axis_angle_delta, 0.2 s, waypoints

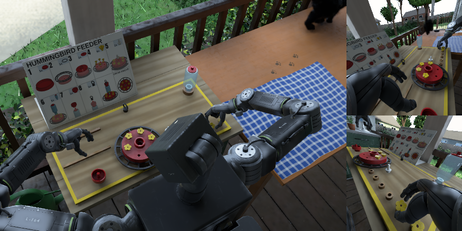R 401 -398 47, -21 41 -89, 89 46 0, 31, tips 12 17 105, 20 61 105, 5 61 105, -8 34 55, -18 33 50. L 470 127 173, -32 -38 -87, -77 64 0, 50, tips 13 -8 104, 20 -71 105, 5 -70 105, -8 -34 55, -18 -33 50. Base. Camera -196 277 1281, 47 -36 -81, -51 -85 8

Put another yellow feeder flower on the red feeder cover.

right position: 0.0 0.0 -0.6; rotation: -0.75 -0.31 -0.59 0.1; gripper: 2.3; thumb: 0.0 0.5 0.0; index: 0.0 -0.5 0.0; middle: 0.0 -0.5 0.0; ring: 0.0 0.0 -0.1; little: 0.0 0.0 0.0
left position: 0.0 0.0 0.0; gripper: 5.0; thumb: 0.0 0.0 0.0; index: 0.1 0.0 -0.1; middle: 0.0 0.0 0.0; ring: 0.0 0.0 0.0; little: 0.0 0.0 0.0
base: 0.0 0.0 0.0
